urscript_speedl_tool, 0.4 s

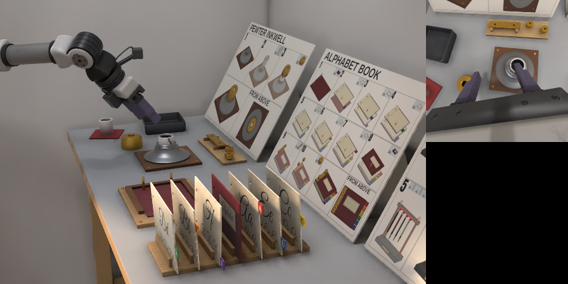R -174 452 1639, 54 78 31, 57 -7 -82, 66. Base. Camera 556, -1 30 95, 100 3 0

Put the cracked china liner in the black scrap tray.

speedl(in_tool([-0.014, 0.076, 0.010, -0.24, 0.47, 0.46]), a=5)
rq_move(103)
set_base([0.000, 0.000, 0.000])
